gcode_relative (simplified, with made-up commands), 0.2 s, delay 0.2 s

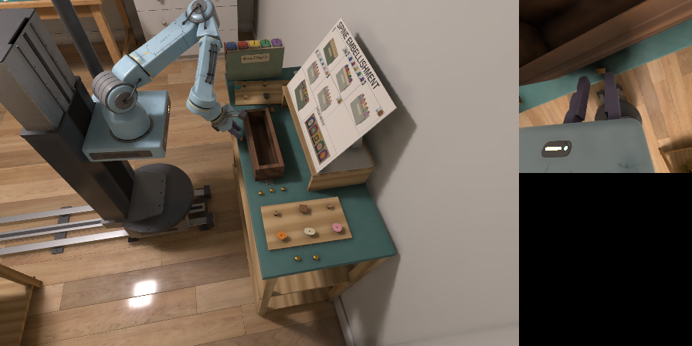R 473 -109 846, 58 -7 -81, -12 -99 0, 23. Base. Camera 459 -832 1670, 8 55 -83, 99 -9 4

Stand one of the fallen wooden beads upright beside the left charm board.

G91 G1 X4.1 Y0.2 Z-10.8 A0.5 B-0.3 C-0.9 S23.4
